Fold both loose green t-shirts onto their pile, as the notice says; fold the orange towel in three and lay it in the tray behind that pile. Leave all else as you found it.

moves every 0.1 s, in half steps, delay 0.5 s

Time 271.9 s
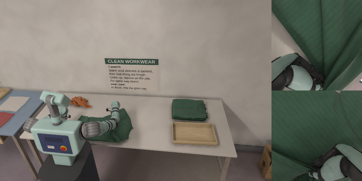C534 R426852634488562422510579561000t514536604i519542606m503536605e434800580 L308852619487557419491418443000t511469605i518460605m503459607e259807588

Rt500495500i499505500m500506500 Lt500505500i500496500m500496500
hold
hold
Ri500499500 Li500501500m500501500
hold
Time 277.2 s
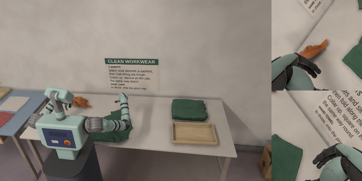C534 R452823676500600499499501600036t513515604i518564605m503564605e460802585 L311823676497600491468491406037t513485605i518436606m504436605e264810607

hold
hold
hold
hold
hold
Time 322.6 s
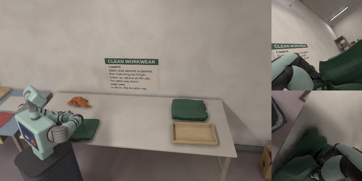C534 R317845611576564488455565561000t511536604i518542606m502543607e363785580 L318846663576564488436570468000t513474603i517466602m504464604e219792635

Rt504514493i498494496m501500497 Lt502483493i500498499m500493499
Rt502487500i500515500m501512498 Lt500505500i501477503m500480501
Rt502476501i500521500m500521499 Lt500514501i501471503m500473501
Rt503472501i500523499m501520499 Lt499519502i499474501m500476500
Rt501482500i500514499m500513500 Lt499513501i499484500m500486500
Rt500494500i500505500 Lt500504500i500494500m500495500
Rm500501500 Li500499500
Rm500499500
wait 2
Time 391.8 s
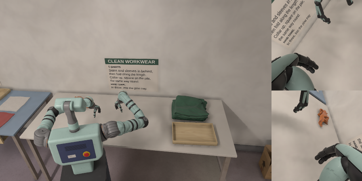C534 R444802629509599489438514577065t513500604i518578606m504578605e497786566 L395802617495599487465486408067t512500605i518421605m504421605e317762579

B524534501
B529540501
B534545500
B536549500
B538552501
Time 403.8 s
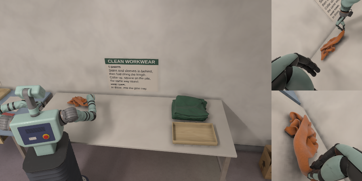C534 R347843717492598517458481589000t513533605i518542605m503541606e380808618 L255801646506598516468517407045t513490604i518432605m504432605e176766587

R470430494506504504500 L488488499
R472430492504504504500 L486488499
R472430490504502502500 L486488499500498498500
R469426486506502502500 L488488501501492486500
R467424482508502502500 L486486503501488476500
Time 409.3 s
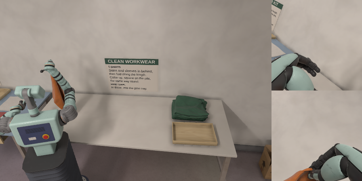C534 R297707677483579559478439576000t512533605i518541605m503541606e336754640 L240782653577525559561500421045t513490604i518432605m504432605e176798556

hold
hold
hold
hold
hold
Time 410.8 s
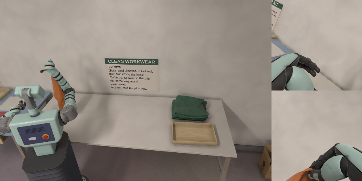C534 R297707677483579559478439576000t512533605i518541605m503541606e336754640 L240782653577525559561500421045t513490604i518432605m504432605e176798556

hold
hold
hold
hold
hold
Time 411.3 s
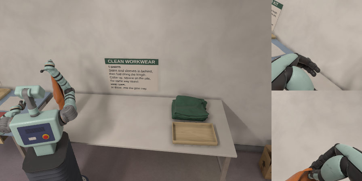C534 R297707677483579559478439576000t512533605i518541605m503541606e336754640 L240782653577525559561500421045t513490604i518432605m504432605e176798556

hold
hold
hold
hold
hold
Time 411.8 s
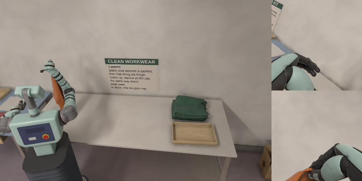C534 R297707677483579559478439576000t512533605i518541605m503541606e336754640 L240782653577525559561500421045t513490604i518432605m504432605e176798556

hold
hold
hold
hold
hold
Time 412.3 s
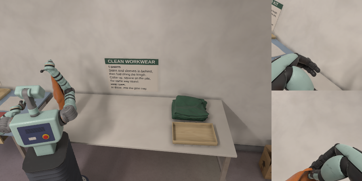C534 R297707677483579559478439576000t512533605i518541605m503541606e336754640 L240782653577525559561500421045t513490604i518432605m504432605e176798556

hold
hold
hold
hold
hold
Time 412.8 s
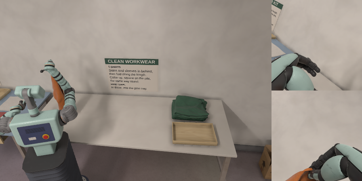C534 R297707677483579559478439576000t512533605i518541605m503541606e336754640 L240782653577525559561500421045t513490604i518432605m504432605e176798556

hold
hold
hold
hold
hold
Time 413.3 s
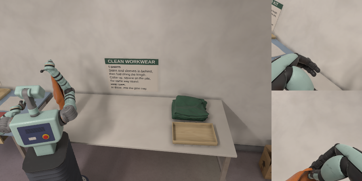C534 R297707677483579559478439576000t512533605i518541605m503541606e336754640 L240782653577525559561500421045t513490604i518432605m504432605e176798556

hold
hold
hold
hold
hold
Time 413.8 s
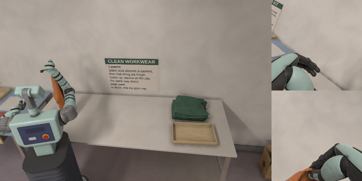C534 R297707677483579559478439576000t512533605i518541605m503541606e336754640 L240782653577525559561500421045t513490604i518432605m504432605e176798556

hold
hold
hold
hold
hold
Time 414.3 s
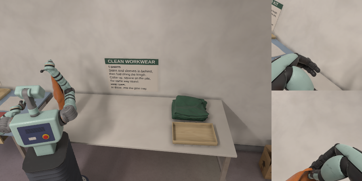C534 R297707677483579559478439576000t512533605i518541605m503541606e336754640 L240782653577525559561500421045t513490604i518432605m504432605e176798556

hold
hold
hold
hold
hold
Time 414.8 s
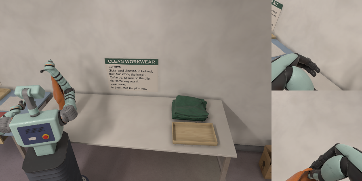C534 R297707677483579559478439576000t512533605i518541605m503541606e336754640 L240782653577525559561500421045t513490604i518432605m504432605e176798556

hold
hold
hold
hold
hold
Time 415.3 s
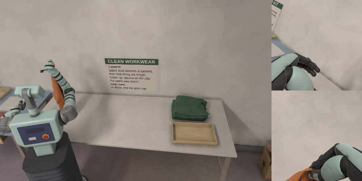C534 R297707677483579559478439576000t512533605i518541605m503541606e336754640 L240782653577525559561500421045t513490604i518432605m504432605e176798556

hold
hold
hold
hold
hold
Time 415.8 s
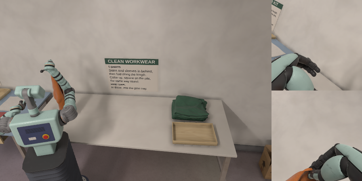C534 R297707677483579559478439576000t512533605i518541605m503541606e336754640 L240782653577525559561500421045t513490604i518432605m504432605e176798556

hold
hold
hold
hold
hold
hold
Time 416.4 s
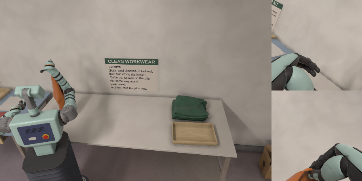C534 R297707677483579559478439576000t512533605i518541605m503541606e336754640 L240782653577525559561500421045t513490604i518432605m504432605e176798556

hold
R502498496501500486500 L502496500502504498500
R500500496499500474500 L502494500502508496500
R496500496500502470500 L502494500502508494500
R496500496500502468500 L500496500502508494500
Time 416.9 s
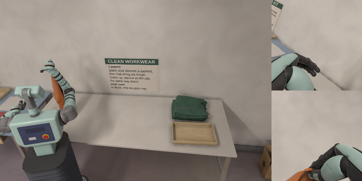C534 R297707677483579559478439576000t512533605i518541605m503541606e336754640 L240782653577525559561500421045t513490604i518432605m504432605e176798556

R496500496498502468500 L502496500502510496500
R496500496500502468500 L502496502504510496500
R498500496500500468500 L502496502504508496500
R498500496498500470500 L502494500502508496500
R498500496500502470500e500482498 L502494500502508494500
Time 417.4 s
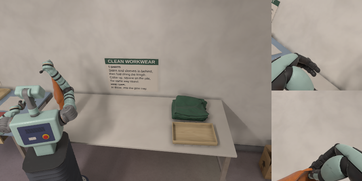C534 R296708677502581559466445576000t512533605i518541605m503541606e334751639 L240782653581521554556499417045t513490604i518432605m504432605e175797555

R498502496500502468500e510478501 L502496500502508494500
R498502496500500468500e508480500 L502496502502508496500
R496500494500500470500e524472503 L504494502502510496500
R496502496498500470500e542456504 L502494502502510496500
R500502496498502470500e538454500 L502494502502508496500
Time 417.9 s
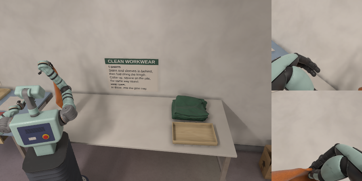C534 R295709676524578558453457577000t512534605i518541605m503541606e331748638 L240781654586517548549499413045t513490604i518432605m504432605e173794555

R500500494498502470500e522460495 L504494500502508494500
R500502494498500470500e510470495 L502494498504508494500
R498504494498500468500 L502496498504508496500
R498504494500500468500 L502498502502508496500
R500504496500500470500 L502496504502510496500
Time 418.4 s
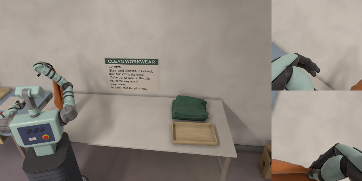C534 R295710677549566557443475578000t513534605i518541605m503541606e337737638 L240781655591512540541499409045t513490604i518432605m504432605e170790556

R500502496498500472500 L502496502502508496500
R502500496499500484500 L502496500500504498500
R502498494500500496500
R504496494 L502496496
R504496494500500500500
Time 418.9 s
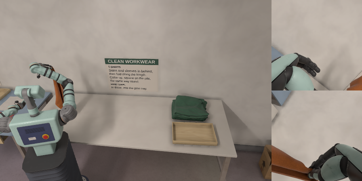C534 R294711676568548556439494579000t513534605i518541605m503541606e339730636 L240780656594506533533500406045t513490604i518432605m504432605e169783557

hold
hold
hold
hold
hold
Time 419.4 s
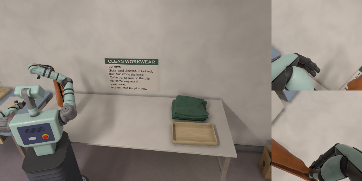C534 R294711676571543556439499579000t513534605i518541605m503541606e339728636 L240780656595505531531500405045t513490604i518432605m504432605e168781557

hold
hold
hold
hold
hold
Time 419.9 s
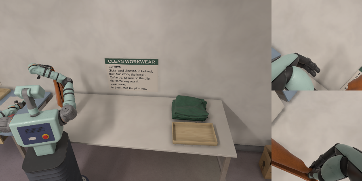C534 R294711676571543556439499579000t513534605i518541605m503541606e340728636 L240780656595505531531500405045t513490604i518432605m504432605e168781557

hold
hold
hold
hold
hold
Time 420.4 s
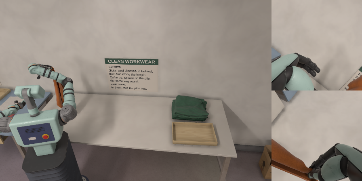C534 R294711676571543556439499579000t513534605i518541605m503541606e340728636 L240780656595505531531500405045t513490604i518432605m504432605e168781557

hold
hold
hold
hold
hold
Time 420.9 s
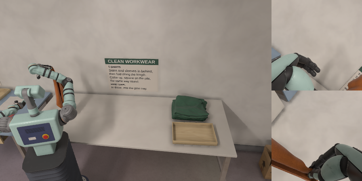C534 R294711676571543556439499579000t513534605i518541605m503541606e340728636 L240780656595505531531500405045t513490604i518432605m504432605e168781557

hold
hold
hold
hold
hold
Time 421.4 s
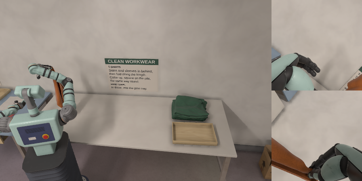C534 R294711676571543556439499579000t513534605i518541605m503541606e340728636 L240780656595505531531500405045t513490604i518432605m504432605e168781557

hold
hold
hold
hold
hold
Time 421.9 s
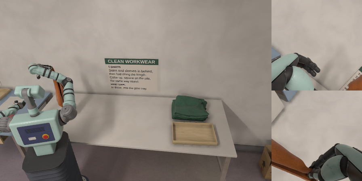C534 R294711676571543556439499579000t513534605i518541605m503541606e340728636 L240780656595505531531500405045t513490604i518432605m504432605e168781557

hold
hold
hold
hold
hold
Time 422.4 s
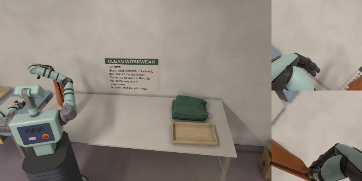C534 R294711676571543556439499579000t513534605i518541605m503541606e340728636 L240780656595505531531500405045t513490604i518432605m504432605e168781557

hold
hold
hold
hold
hold
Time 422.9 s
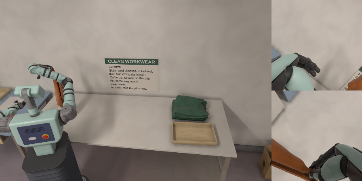C534 R294711676571543556439499579000t513534605i518541605m503541606e340728636 L240780656595505531531500405045t513490604i518432605m504432605e168781557

hold
hold
hold
hold
hold
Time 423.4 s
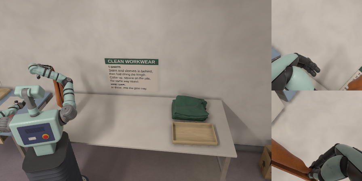C534 R294711676571543556439499579000t513534605i518541605m503541606e340728636 L240780656595505531531500405045t513490604i518432605m504432605e168781557

hold
hold
hold
hold
hold
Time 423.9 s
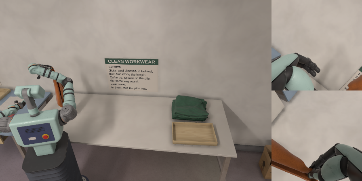C534 R294711676571543556439499579000t513534605i518541605m503541606e340728636 L240780656595505531531500405045t513490604i518432605m504432605e168781557

hold
hold
hold
hold
hold
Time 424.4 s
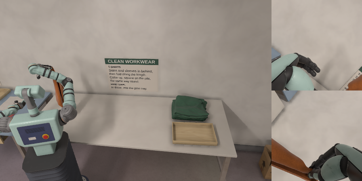C534 R294711676571543556439499579000t513534605i518541605m503541606e340728636 L240780656595505531531500405045t513490604i518432605m504432605e168781557

R504498496500498500500
R506498492500486500500e514510507 L506496498500504500500
R509498488500474500500e534510510 L508496498500506500500
R511498489500470500500e540512510 L510496499502506500500
R511498489500468500500e536514510 L510496499502506500500
R509498488498468500500e532518510 L508496498500506500500
R509496486500468500500i496473483 L508496498500508500500
R509498488500468500500 L508498498500508500500
R509498490500468500500 L508498498500506502500
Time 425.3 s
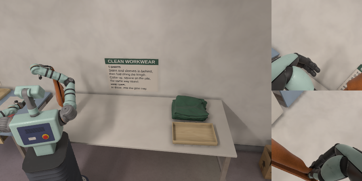C534 R294711675563543565429499570000t513534605i518541605m503541606e343729637 L241780656596505528528500404045t513490604i518432605m504432605e168779558

R511498491500468500500 L508496498500506502500
R511498491500468500500 L510496499500506500500
R511498491500468500500 L510496499500506500500
R511496491500470500500 L508496498500506500500
R511496491500470500500 L506496498500506500500
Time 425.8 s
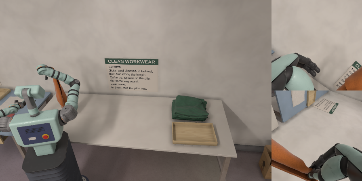C534 R295711673538543582409500542000t513534605i518541605m503541606e354736640 L243780656598505522522500402045t513490604i518432605m504432605e167771562

R511498491498468500500e512536505 L508496498500508502500
R511500491498468500500 L510496499500508502500
R508498492500468500500 L508496498500506500500
R508496492500468500500 L508496498500506500500
R510498493500468500500 L508498498500506500500
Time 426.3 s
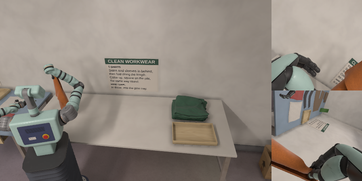C534 R296711671512543590401500513000t513534605i518541605m503541606e361744641 L244780656599504516516500401045t513490604i518432605m504432605e167766565

R510498493500468500500 L510498499500506500500
R508498492500468500500 L510496499500506500500
R508498492500468500500 L510496499500506500500
R508498492500468500500e494522502 L510498499500506502500
R508498492500468500500 L510496499500506502500
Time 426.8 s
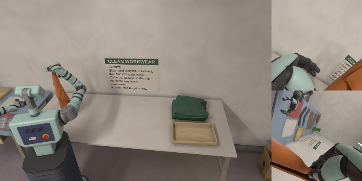C534 R297711670487543589401500486000t513534605i518541605m503541606e363750642 L246780656599505510510500400045t513490604i518432605m504432605e167763568

R508498494500468500500 L508496498500506500500
R508498494500468500500 L508496498500506500500
R508498492500468500500 L510496499500506500500
R508498492500468500500 L510498499500506500500
R506498494500468500500 L510496499500506500500
